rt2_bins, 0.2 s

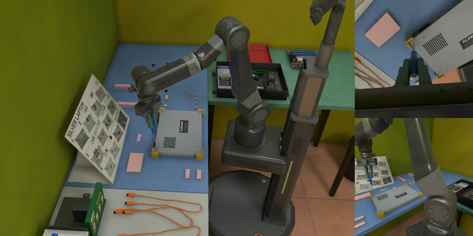R 460 255 172, -14 4 -99, -39 -92 1, 13. Base. Camera 96 1314 1151, 18 -74 -65, -97 -24 0

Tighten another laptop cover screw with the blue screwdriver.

0 128 128 128 128 128 128 245 128 128 128
